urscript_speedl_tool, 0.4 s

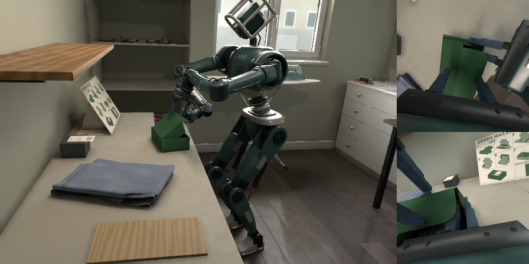R -121 492 1617, -92 18 -35, -35 3 94, 14. L -92 441 1559, -31 94 -12, 88 34 33, 60. Base. Camera 600, 1 33 94, 100 -4 0

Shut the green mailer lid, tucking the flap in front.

speedl(in_tool([0.000, -0.001, -0.057, 0.00, 0.00, 0.00]), a=5) # right
rq_move(219) # right
speedl(in_tool([0.000, 0.000, 0.000, 0.00, 0.00, 0.00]), a=5) # left
rq_move(117) # left
set_base([0.000, 0.000, 0.000])
